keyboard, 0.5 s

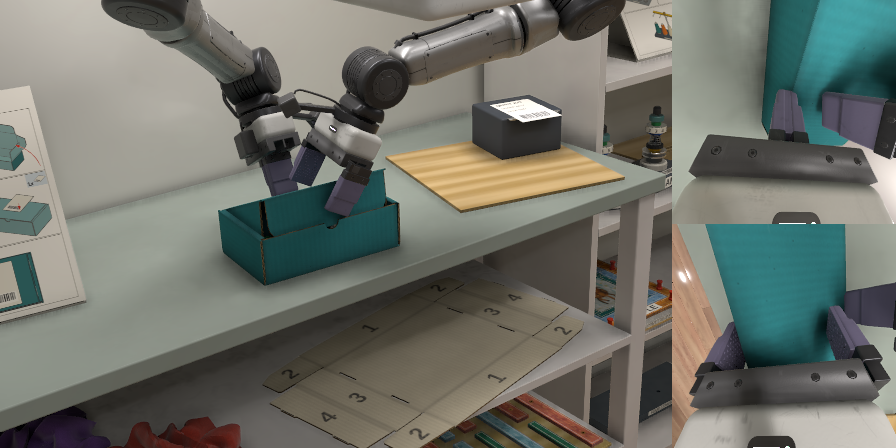R -49 508 1337, -48 87 -15, -49 -13 86, 94. L -106 530 1410, 24 88 -42, 44 -48 -76, 0. Base. Camera 603, -2 39 92, 100 5 0

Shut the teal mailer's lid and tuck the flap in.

R> d24 r5 s51 i6 e2 l15 x1 L> a2 w3
